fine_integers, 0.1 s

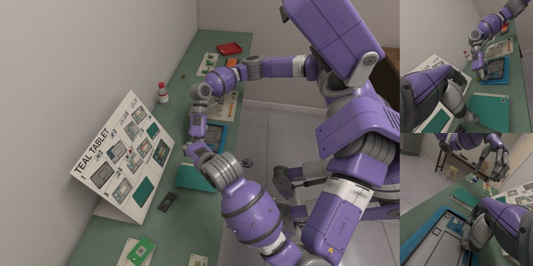R 525 34 9, -8 13 -99, -2 99 14, 8, tips 18 30 107, 18 62 109, 6 45 63, -10 43 55. L 494 198 123, 16 -20 -97, -63 74 -25, 83, tips 15 2 124, 21 -95 126, 4 -96 125, -12 -96 122. Base. Camera 385 618 714, 17 -67 -72, -97 -22 -2
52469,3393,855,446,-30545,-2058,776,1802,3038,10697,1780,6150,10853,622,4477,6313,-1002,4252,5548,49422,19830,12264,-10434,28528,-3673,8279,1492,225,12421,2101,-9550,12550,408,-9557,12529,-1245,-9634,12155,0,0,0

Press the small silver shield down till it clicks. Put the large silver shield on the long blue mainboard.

52475,3417,863,442,-30546,-2066,466,1802,3138,10597,1830,5950,10753,623,4479,6304,-1000,4255,5540,49427,19835,12259,-10434,28528,-3675,8329,1516,302,12416,2098,-9554,12547,410,-9574,12529,-1250,-9675,12163,0,1,0
